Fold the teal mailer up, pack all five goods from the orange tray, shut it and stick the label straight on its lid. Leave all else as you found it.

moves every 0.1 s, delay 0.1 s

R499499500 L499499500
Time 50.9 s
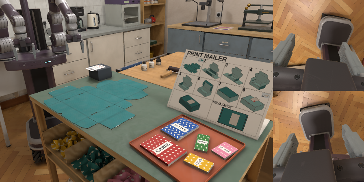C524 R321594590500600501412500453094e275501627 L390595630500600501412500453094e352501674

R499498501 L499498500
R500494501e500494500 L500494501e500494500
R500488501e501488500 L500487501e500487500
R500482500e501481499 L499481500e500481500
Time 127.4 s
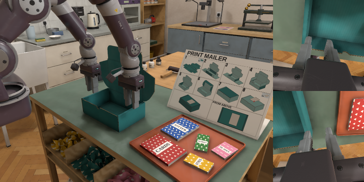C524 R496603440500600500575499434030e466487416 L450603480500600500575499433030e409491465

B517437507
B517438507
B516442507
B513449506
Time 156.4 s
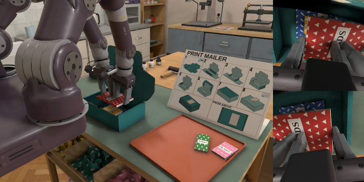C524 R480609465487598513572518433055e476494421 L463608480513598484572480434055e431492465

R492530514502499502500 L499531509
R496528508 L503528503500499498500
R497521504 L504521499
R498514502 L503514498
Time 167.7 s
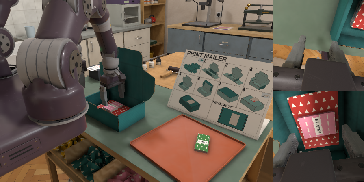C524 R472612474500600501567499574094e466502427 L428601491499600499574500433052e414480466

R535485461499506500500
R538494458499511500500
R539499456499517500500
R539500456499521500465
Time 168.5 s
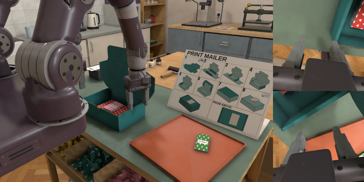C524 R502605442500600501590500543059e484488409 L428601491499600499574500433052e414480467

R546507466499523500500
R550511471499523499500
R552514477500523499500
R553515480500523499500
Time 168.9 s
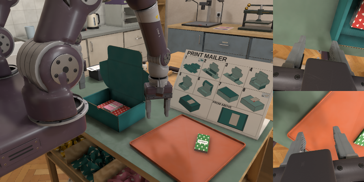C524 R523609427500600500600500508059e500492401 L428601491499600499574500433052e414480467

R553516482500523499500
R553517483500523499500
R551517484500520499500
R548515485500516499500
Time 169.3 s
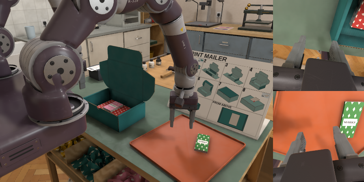C524 R545616420499600500597501475059e513503396 L428601491499600499574500433052e414480466

R536511488500510498500
R523507492500505498500
R512503496
hold
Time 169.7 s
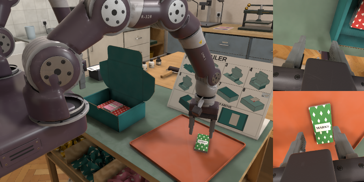C524 R558621416500600500593500463059e519510394 L429601491499600499574500433052e414480466

R500499499
hold
R499500499
R499503500
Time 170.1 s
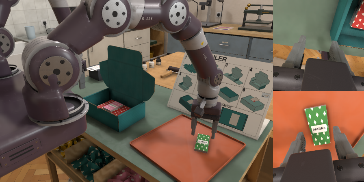C524 R559621416501600500593500463059e519510393 L428601491499600499574500433052e414480466

R500507500
R500511500
R500514500
R500515500
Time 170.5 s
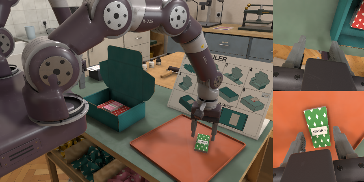C524 R559624416501600500593500463059e520513394 L428601491499600499574500433052e414480466

R500513500500500500500
R499508499
R499504499
hold
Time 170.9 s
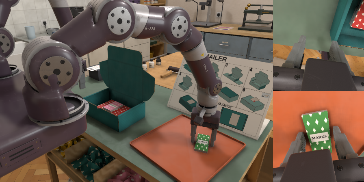C524 R559629417500600500593500463059e521518395 L429601491499600499574500433052e414480466

hold
R499499500500500500479
hold
hold
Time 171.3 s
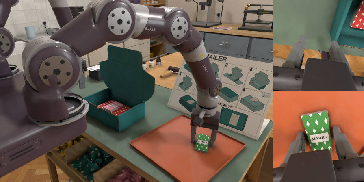C524 R559630417500600500593500463044e521518395 L428601491499600499574500433052e414480466

hold
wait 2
R499491499
R496483500500501500500
R488473503500503500500
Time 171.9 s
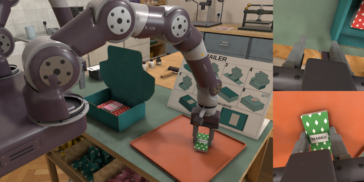C524 R559627417500600500593500463045e520515394 L429601491499600499574500433052e414480466

R477468506500504500500
R465469510500505500500
R455475513500506501500
R449480514500506501500
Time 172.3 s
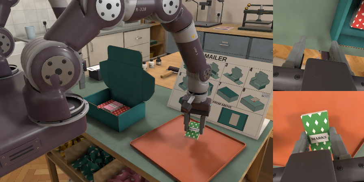C524 R549616420501600500590499457045e514504396 L428601491499600499574500433052e414480466

R447483515500506501500
R446485516500507501500
R446486518500507501500
R447488520500507502500
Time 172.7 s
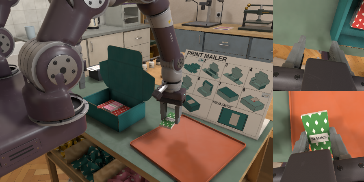C524 R527609426502600500586498449045e502493400 L428601491499600499574500433052e414480466

R450490524501506502500
R452493529501506501500
R454495534500507501500
R456497537500507501500
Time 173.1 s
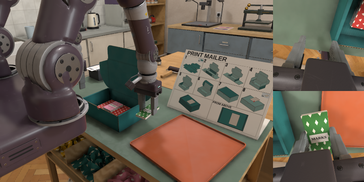C524 R507606437502600500581499441045e489488406 L428601491499600499574500433052e414480466

R458499539501506501500
R459500540501505501500
R459500540501504501500
R459500540501503501500
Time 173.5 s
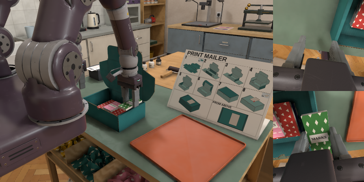C524 R490606453501600499575498434045e478490415 L428601491499600499574500433052e414480466

R460501540
R463506539
R469514535
R479522527
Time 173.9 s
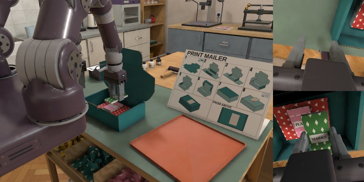C524 R475608469501600499574498433045e468496423 L428601491499600499574500433052e414480466

R489527518
R496524509
R499518502
R500512500
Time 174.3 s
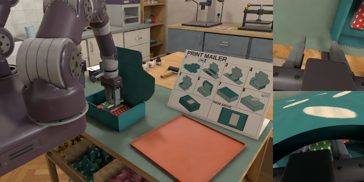C524 R470619476500600499574499433045e465509430 L428601491499600499574500433052e414480466

R500507499501500500517
hold
hold
hold
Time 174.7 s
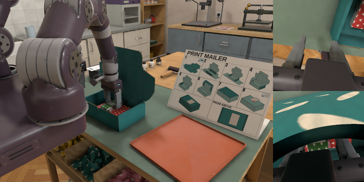C524 R470620476500600500574500433062e465510430 L428601491499600499574500433052e414480466

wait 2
R501498499e500501499 L500497499e502497503
R501493499 L500492499e502492503
R500485499e500484503 L500485499e501485502
R500478499e500476504 L500477499e500479501
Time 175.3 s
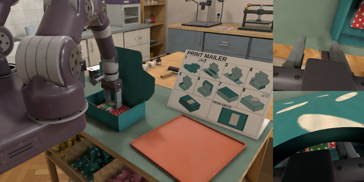C524 R471619476500600500574500433062e465510430 L428599491499600499574500433052e414478467

R500471499e500472502 L500471499e500473500
R500468499e500471499 L500468498e499471499
R500469498e500473499 L500469498e499472498
R500473498e500476500 L500473498e500476499
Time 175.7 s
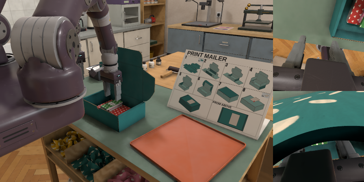C524 R471607476500600500574500433062e465495430 L428587491499600499574500433052e414464466

R500477499e500479501 L500478499e501479501
R500477499e500479501 L500477499e501479501
R500477499e500479501 L500477499e501478501
R500481498e501481502 L500481498e502481503
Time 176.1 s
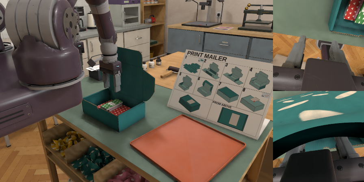C524 R471598476500600500574500433062e465488430 L428578491499600499574500433052e414458466

R500488498e501489502 L500488498e503488504
hold
hold
hold
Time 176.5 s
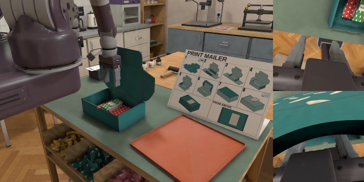C524 R471593476500600500574500433062e465483430 L428573491499600499574500433052e414452467

hold
hold
R506495493501492501500 L506499501500508499500
R513490487502483501500 L512499504499517497500
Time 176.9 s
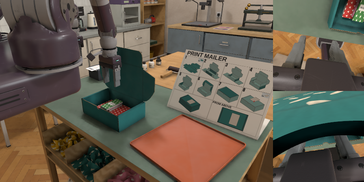C524 R471592475500600500577500436062e466482430 L429573491500600499571499430052e415452467

R523482479504471502500 L521500508498529495500
R531477472505461503500 L528500513498539494500
R537473467506454502500 L532499517499545492500
R540473467507452501483 L531498520500547491492
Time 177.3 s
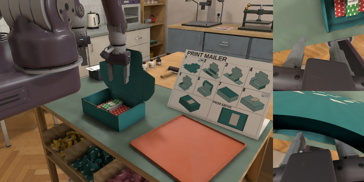C524 R481585467495600506596506474062e472473424 L438574496505600494535493407052e417455469

R544474472509451500500 L527498525501548490500
R548477479510451500500 L522498530501548489500
R550482491509454499500 L517497533502546488500
R548488502509459498500 L513497533503541489500
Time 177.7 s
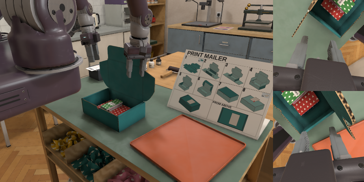C524 R502575457486598515586505550045e488464410 L449573509514598487459494409044e418464477

R538493507507470498500 L509497527503530491500
R526496506504482498500 L505498519503519494500
R513498503 L502498509502509497500
R504498500501498499500
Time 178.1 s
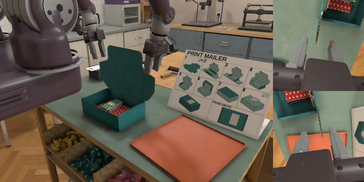C524 R514573460483597517567499574045e495468410 L452573518519597484432501427044e418469481

hold
hold
R499500499
hold
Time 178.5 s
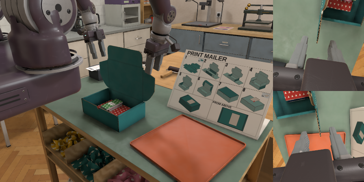C524 R514573460483597517567498574045e495468410 L452572518519597485432502426044e418469481

L500499499
R500500498 L500499498
hold
L500499498
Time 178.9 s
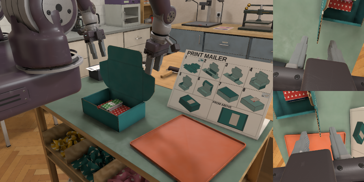C524 R514573460483597517567499574045e495468410 L452573518519597485432502426044e418469481

R499499499
hold
R499501499 L500501498500499500500
R500506498500501500500 L500505497
R500512497500502500500 L501512496500498500500
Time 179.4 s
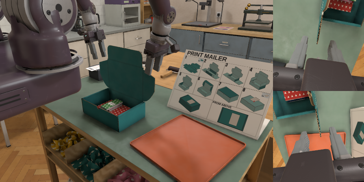C524 R514574460483597517567499574045e495469410 L452573517519597485433502426044e418469481

R500518497500502501500 L501518496500498500500
R500519497500502501500 L501519496500498500500
R500515498 L500515497500498500500
R500508499 L500508498
